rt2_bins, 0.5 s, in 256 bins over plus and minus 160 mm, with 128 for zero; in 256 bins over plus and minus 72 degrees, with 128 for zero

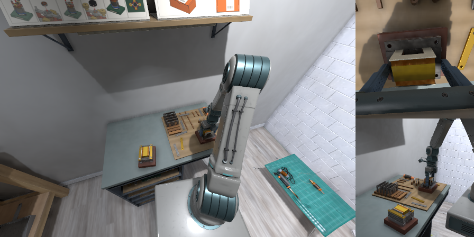R 452 -153 72, 0 1 -100, 13 -99 -1, 96. Base. Camera 2 137 749, 67 -11 -73, -17 -99 0

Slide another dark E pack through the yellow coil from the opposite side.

0 128 128 128 128 128 128 0 128 128 128
